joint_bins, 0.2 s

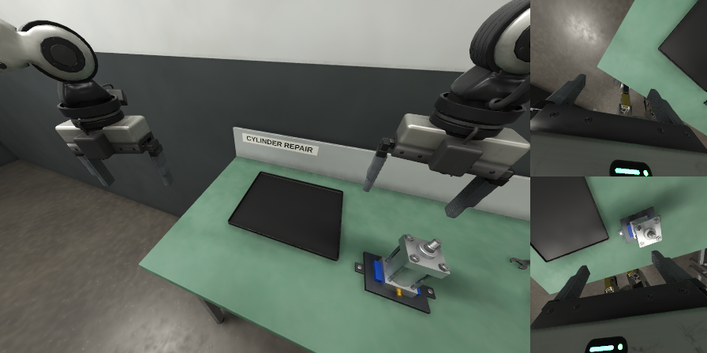R joints 121 64 -97 125 -67 99 -90, 328 -241 272, 0 0 -100, -47 -88 0, 110. L joints -32 134 36 111 123 -74 42, 396 254 253, 0 0 -100, 0 -100 0, 110. Torso joints 452. Base. Head 0 40. Camera 125 -2 485, 76 -1 -64, -1 -100 0

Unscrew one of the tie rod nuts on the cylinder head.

128 129 128 128 128 128 127 255 128 129 128 128 128 128 129 255 128 132 128 113 128 128
